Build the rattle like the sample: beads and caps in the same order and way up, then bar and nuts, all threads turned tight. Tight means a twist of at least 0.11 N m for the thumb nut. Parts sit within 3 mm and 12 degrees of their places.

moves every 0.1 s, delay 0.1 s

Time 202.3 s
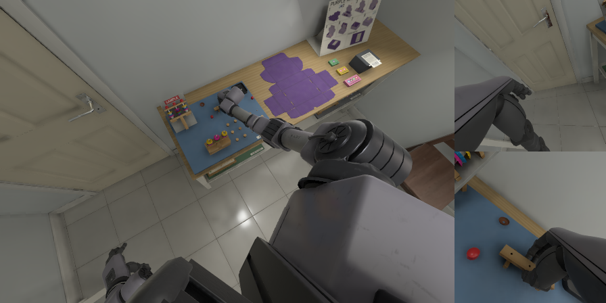C570 R496715406500600500450500587016t514532624i522563625m505563625r489540562l473538557e550638321 L417672211500600500586500449096t515512623i526395624m505394625r484394622l460398603e507649166

R500487500t504525491r500500497l500500498
R500484500t503524491i499487495m500488495l500500498
R500484500t503523492i499487496r500501497l500501498
R500491500t503522492i499488496m500489496r500501497l500501498
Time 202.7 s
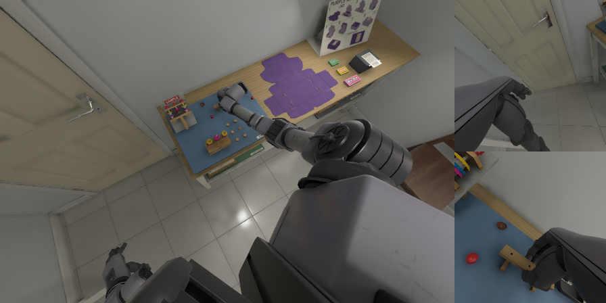C570 R496710406500600500450500587016t515531624i522563625m505563625r489540559l473538554e553638321 L417672211500600500586500449096t515512623i526395624m505394625r484394622l460398603e507649166

R500497501t503521492i499489496l500501498
Rt503521493m500490496r500501498l500501498
Rt502520493
hold
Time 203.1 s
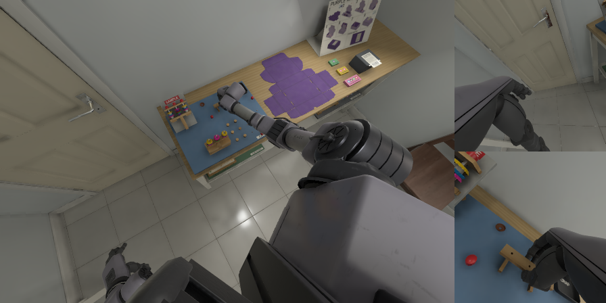C570 R496708406500600500450500587016t515531624i522563625m505563625r488542556l472539552e554638321 L417672211500600500586500449096t515512623i526395624m505394625r484394622l460398603e507649166

B495508500
Rt503522492r500501500l500501499 B488518500
B483525501
B485522501
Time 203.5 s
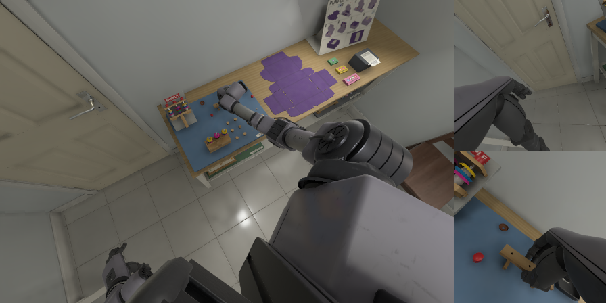C572 R495711396500600500451500587016t515531624i522563625m505563625r488542556l472540551e552641312 L414676201500600500586500449096t515512623i526395624m505394625r484394622l460398603e504652157

B492512500
hold
hold
hold
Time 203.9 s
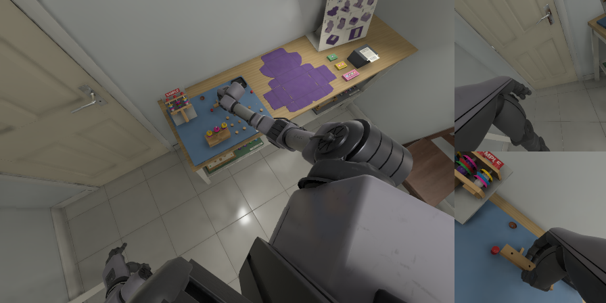C572 R493708397500600500451500587016t515531624i522563625m505563625r488543556l472540550e550638312 L412672203500600500586500449096t515512623i526395624m505394625r484394622l460398603e502649157

hold
R500500499
hold
hold
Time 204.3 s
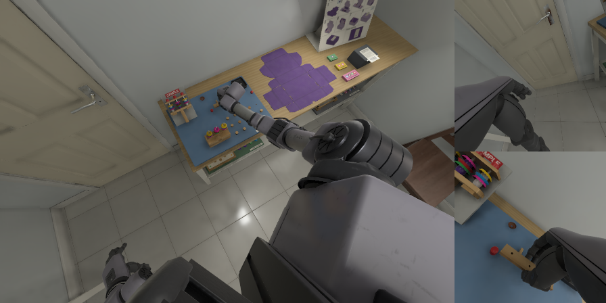C572 R493708397500600500451500587016t515531624i522563625m505563625r488543556l472540550e550638312 L412672203500600500586500449096t515512623i526395624m505394625r484394622l460398603e502649157

hold
R499496494
R498492487
R497487477
R494481469
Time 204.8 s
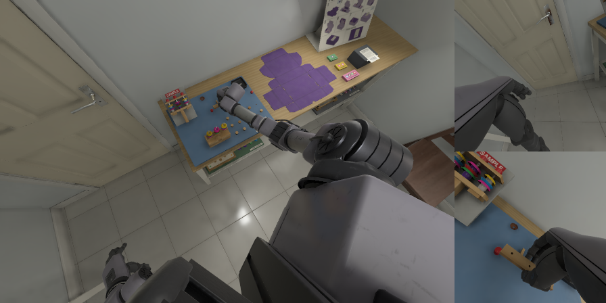C572 R492706393500600500451500587016t515531624i522563625m505563625r488543556l472540550e553639310 L412672203500600500586500449096t515512623i526395624m505394625r484394622l460398603e502649157

R493477464
R493475460
R493474457500499500500
R492474457
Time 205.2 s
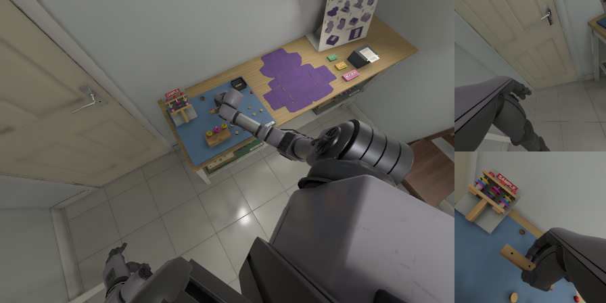C572 R489694374500600501450499587016t515531624i522563625m505563625r488543556l472540550e562644299 L412672203500600500586500449096t515512623i526395624m505394625r484394622l460398603e502649157

R492474457
R492474458
R493477462
R493480468499499500500
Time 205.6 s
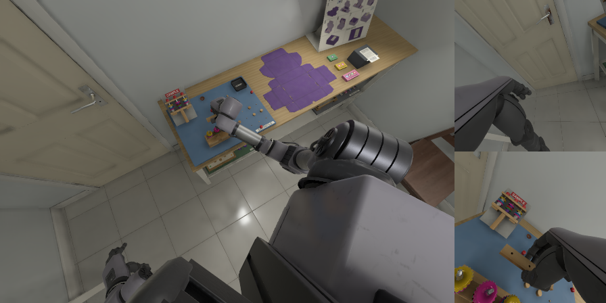C572 R486684359500600501450499587016t515531624i522563625m505563625r488543556l472540550e563647289 L412672203500600500586500449096t515512623i526395624m505394625r484394622l460398603e502649157

R495485476
R497490485
R498494491
R499497495
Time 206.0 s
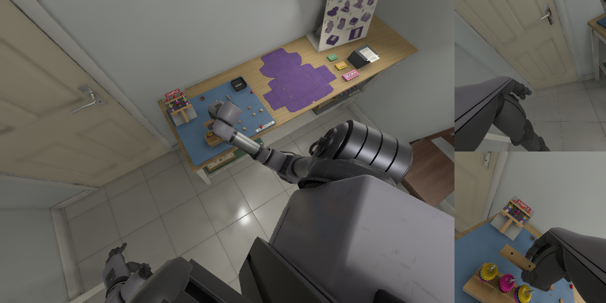C572 R484678349500600500449500586016t515531624i522563625m505563625r488543556l472540550e560649280 L412672203500600500586500449096t515512623i526395624m505394625r484394622l460398603e502649157

hold
R500500499
hold
Ri499488496m500489495
hold
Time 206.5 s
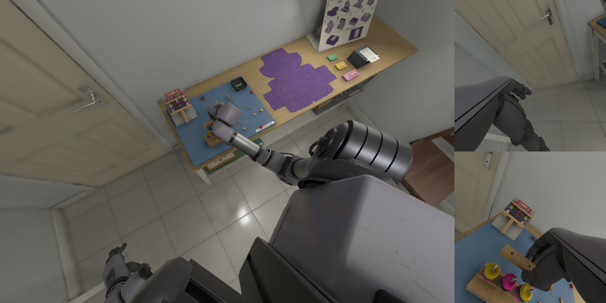C572 R484678348500600500449500586016t515531624i522563625m505563625r488543556l472540550e559649279 L412672203500600500586500449096t515512623i526395624m505394625r484394622l460398603e502649157

hold
hold
R501500494500499500500
R501501487
